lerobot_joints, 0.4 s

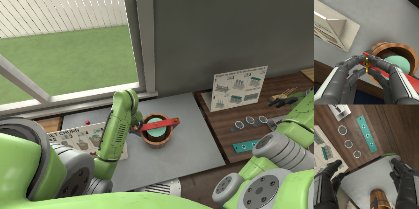R joints 40 7 87 22 114 155 -101, 446 -505 357, 0 0 -100, -100 10 0, 118, tips 18 -67 147, 18 67 147, -18 67 147, -18 -66 147. L joints -7 -60 88 83 122 145 -92, 343 165 241, 0 1 -100, 75 -66 -1, 0, tips 18 8 146, 18 -7 146, -18 -6 146, -18 8 146. Torso joints 845. Base. Head 9 57. Camera 100 9 878, 53 8 -84, 15 -99 0
{"right_j1.pos": 40.0, "right_j2.pos": 6.7, "right_j3.pos": 86.7, "right_j4.pos": 22.1, "right_j5.pos": 113.8, "right_j6.pos": 155.1, "right_j7.pos": -100.6, "right_grip.pos": 93, "right_thumb_x.pos": 18.1, "right_thumb_y.pos": -67.2, "right_thumb_z.pos": 146.9, "right_index_x.pos": 18.4, "right_index_y.pos": 66.6, "right_index_z.pos": 147.1, "right_middle_x.pos": -18.4, "right_middle_y.pos": 67.2, "right_middle_z.pos": 147.1, "right_ring_x.pos": -18.4, "right_ring_y.pos": -66.4, "right_ring_z.pos": 147.2, "left_j1.pos": -7.3, "left_j2.pos": -59.6, "left_j3.pos": 88.2, "left_j4.pos": 82.6, "left_j5.pos": 121.6, "left_j6.pos": 145.1, "left_j7.pos": -92.4, "left_grip.pos": 0, "left_thumb_x.pos": 18.3, "left_thumb_y.pos": 7.7, "left_thumb_z.pos": 145.5, "left_index_x.pos": 18.4, "left_index_y.pos": -7.0, "left_index_z.pos": 146.4, "left_middle_x.pos": -18.4, "left_middle_y.pos": -6.4, "left_middle_z.pos": 146.1, "left_ring_x.pos": -18.4, "left_ring_y.pos": 8.1, "left_ring_z.pos": 145.7, "t1.pos": 844.8, "forward.pos": 0.0, "left.pos": 0.0, "turn_left.pos": 0.0, "pan.pos": 8.5, "tilt.pos": 57.3}

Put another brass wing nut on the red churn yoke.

{"right_j1.pos": 40.1, "right_j2.pos": 6.5, "right_j3.pos": 86.9, "right_j4.pos": 22.2, "right_j5.pos": 113.8, "right_j6.pos": 155.1, "right_j7.pos": -100.6, "right_grip.pos": 94, "right_thumb_x.pos": 18.1, "right_thumb_y.pos": -67.1, "right_thumb_z.pos": 146.9, "right_index_x.pos": 18.4, "right_index_y.pos": 66.6, "right_index_z.pos": 147.2, "right_middle_x.pos": -18.4, "right_middle_y.pos": 67.7, "right_middle_z.pos": 147.0, "right_ring_x.pos": -18.4, "right_ring_y.pos": -66.3, "right_ring_z.pos": 147.2, "left_j1.pos": -7.0, "left_j2.pos": -60.6, "left_j3.pos": 91.0, "left_j4.pos": 82.9, "left_j5.pos": 118.6, "left_j6.pos": 149.3, "left_j7.pos": -88.5, "left_grip.pos": 3, "left_thumb_x.pos": 18.3, "left_thumb_y.pos": 10.6, "left_thumb_z.pos": 145.6, "left_index_x.pos": 18.4, "left_index_y.pos": -9.4, "left_index_z.pos": 145.9, "left_middle_x.pos": -18.4, "left_middle_y.pos": -9.4, "left_middle_z.pos": 145.8, "left_ring_x.pos": -18.4, "left_ring_y.pos": 11.2, "left_ring_z.pos": 145.6, "t1.pos": 844.8, "forward.pos": -0.1, "left.pos": 0.1, "turn_left.pos": 0.0, "pan.pos": 8.5, "tilt.pos": 57.3}
